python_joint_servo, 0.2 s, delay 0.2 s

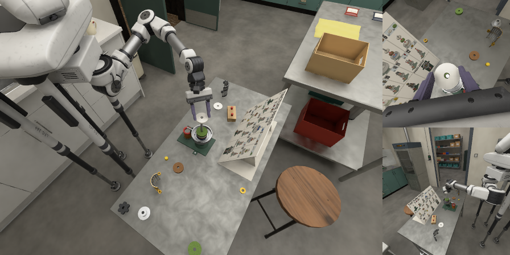R joints -61 109 87 121 56 48 26, 672 -144 265, 11 -60 -79, -98 -20 1, 55. Torso joints 678. Base. Camera 646 -635 928, -3 54 -84, 100 -2 -5
arm.servo_j([-1.069, 1.897, 1.520, 2.117, 0.980, 0.835, 0.457])
arm.gripper.move(0.055)
torso.move(0.678)
base.move(0.000, 0.000, 0.000)

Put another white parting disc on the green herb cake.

arm.servo_j([-1.052, 1.861, 1.618, 2.137, 1.060, 0.765, 0.457])
arm.gripper.move(0.049)
